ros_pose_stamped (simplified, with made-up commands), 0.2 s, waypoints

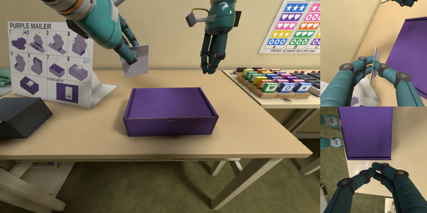R 534 -147 921, -16 0 -99, 99 3 -16, 0, tips 0 -4 144, 12 4 146, -12 4 146. L 509 68 976, 77 -24 -58, -63 -39 -67, 0, tips 0 6 144, 12 -4 146, -12 -6 145. Base. Head 0 38. Camera 194 0 1043, 79 0 -62, 0 -100 0
right_pose: {position: {x: 0.5336, y: -0.1468, z: 0.9213}, orientation: {x: -0.694, y: -0.715, z: 0.057, w: 0.058}}
right_gripper: {position: 0.0000}
right_thumb: {thumb_x: 0.0000, thumb_y: -0.0039, thumb_z: 0.1439}
right_index: {index_x: 0.0115, index_y: 0.0044, index_z: 0.1460}
right_middle: {middle_x: -0.0115, middle_y: 0.0040, middle_z: 0.1461}
left_pose: {position: {x: 0.5089, y: 0.0680, z: 0.9755}, orientation: {x: -0.713, y: 0.533, z: -0.431, w: 0.150}}
left_gripper: {position: 0.0000}
left_thumb: {thumb_x: 0.0000, thumb_y: 0.0061, thumb_z: 0.1438}
left_index: {index_x: 0.0115, index_y: -0.0042, index_z: 0.1463}
left_middle: {middle_x: -0.0115, middle_y: -0.0056, middle_z: 0.1454}
base: {forward: 0.0000, left: 0.0000, turn_left: 0.000}
head: {pan: 0.001, tilt: 0.662}

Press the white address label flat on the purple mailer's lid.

right_pose: {position: {x: 0.5336, y: -0.1467, z: 0.9212}, orientation: {x: -0.694, y: -0.715, z: 0.057, w: 0.058}}
right_thumb: {thumb_x: 0.0000, thumb_y: -0.0035, thumb_z: 0.1443}
right_index: {index_x: 0.0115, index_y: 0.0039, index_z: 0.1459}
right_middle: {middle_x: -0.0115, middle_y: 0.0033, middle_z: 0.1465}
left_pose: {position: {x: 0.5022, y: 0.0367, z: 0.9686}, orientation: {x: -0.644, y: 0.594, z: -0.448, w: 0.179}}
left_thumb: {thumb_x: 0.0000, thumb_y: -0.0198, thumb_z: 0.1265}
left_index: {index_x: 0.0115, index_y: 0.0203, index_z: 0.1324}
left_middle: {middle_x: -0.0115, middle_y: 0.0144, middle_z: 0.1340}
base: {forward: 0.0001, left: -0.0001, turn_left: 0.000}
